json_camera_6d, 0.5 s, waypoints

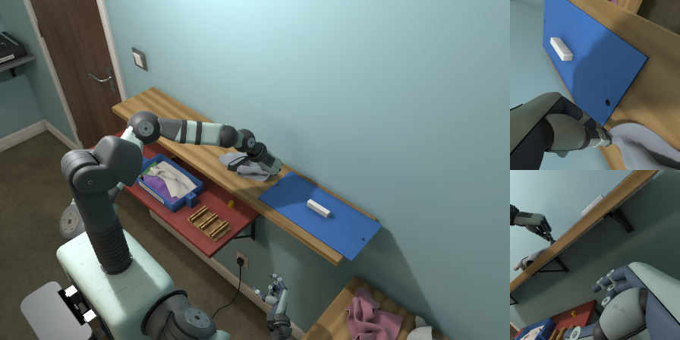R 28 338 1226, -67 -50 55, 74 -45 49, 37, tips 12 5 105, 13 73 106, 5 37 62, -9 34 56. L 52 5 1368, 4 20 98, -87 -48 14, 0, tips 13 -36 106, 13 -46 106, 5 -38 53, -8 -36 47. Base. Camera 2116, 1 -73 -69
{"right": {"position": [0.028, 0.338, 1.226], "rotation": [-0.001, -0.738, -0.675, 0.744, -0.452, 0.493], "gripper": 0.037, "thumb": [0.012, 0.005, 0.105], "index": [0.013, 0.073, 0.106], "middle": [0.005, 0.037, 0.062], "ring": [-0.009, 0.034, 0.056]}, "left": {"position": [0.052, 0.005, 1.368], "rotation": [-0.495, 0.855, -0.155, -0.868, -0.478, 0.138], "gripper": 0.000, "thumb": [0.013, -0.036, 0.106], "index": [0.013, -0.046, 0.106], "middle": [0.005, -0.038, 0.053], "ring": [-0.008, -0.036, 0.047]}, "base": [0.000, 0.000, 0.000]}

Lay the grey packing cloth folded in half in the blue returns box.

{"right": {"position": [0.028, 0.338, 1.226], "rotation": [-0.001, -0.738, -0.675, 0.744, -0.452, 0.493], "gripper": 0.037, "thumb": [0.012, 0.005, 0.105], "index": [0.013, 0.072, 0.106], "middle": [0.005, 0.037, 0.062], "ring": [-0.008, 0.034, 0.056]}, "left": {"position": [0.066, 0.018, 1.366], "rotation": [-0.440, 0.874, -0.207, -0.886, -0.385, 0.259], "gripper": 0.000, "thumb": [0.018, -0.074, 0.084], "index": [0.022, -0.011, 0.084], "middle": [0.005, -0.038, 0.053], "ring": [-0.008, -0.036, 0.047]}, "base": [0.000, 0.000, 0.000]}
